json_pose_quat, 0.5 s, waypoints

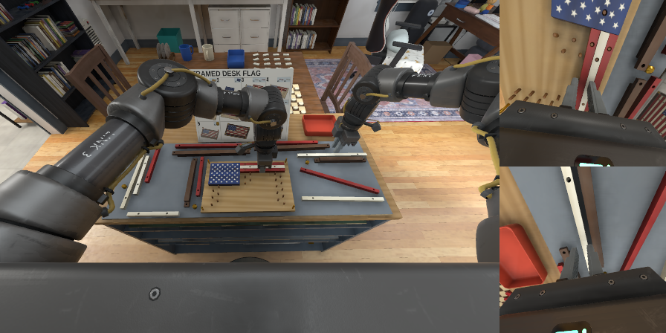R 599 -357 68, 0 0 -100, -100 -1 0, 17. L 509 -49 59, 1 1 -100, 100 1 1, 19. Base. Head 0 56. Camera 121 -1 640, 56 0 -83, 0 -100 0
{"right": {"position": [0.599, -0.357, 0.068], "rotation": [0.001, -0.712, 0.702, 0.001], "gripper": 0.017}, "left": {"position": [0.509, -0.049, 0.059], "rotation": [0.003, 0.702, 0.712, 0.007], "gripper": 0.019}, "base": [0.000, 0.000, 0.000], "head": [0.000, 0.980]}

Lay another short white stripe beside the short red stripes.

{"right": {"position": [0.599, -0.356, 0.069]}, "left": {"position": [0.506, 0.044, 0.068], "rotation": [-0.019, 0.800, 0.599, 0.023], "gripper": 0.023}}
